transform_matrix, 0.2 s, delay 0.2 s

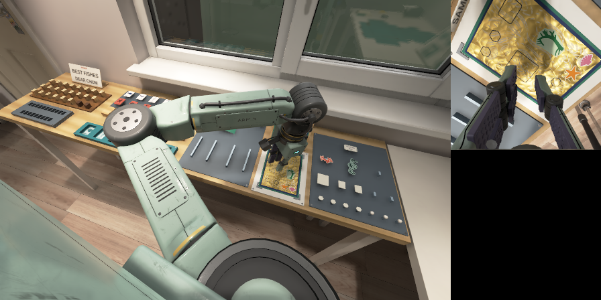R 617 51 52, 8 6 -100, -70 -71 -9, 23. Base. Camera 224 36 545, 56 30 -77, 46 -89 0
matrix: 0.709 -0.701 0.075 0.617 -0.705 -0.707 0.056 0.051 0.014 -0.093 -0.996 0.052; gripper: 0.023
base: 0.000 0.000 0.000

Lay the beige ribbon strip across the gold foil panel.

matrix: 0.509 -0.851 0.126 0.686 -0.860 -0.509 0.033 0.120 0.036 -0.126 -0.991 0.056
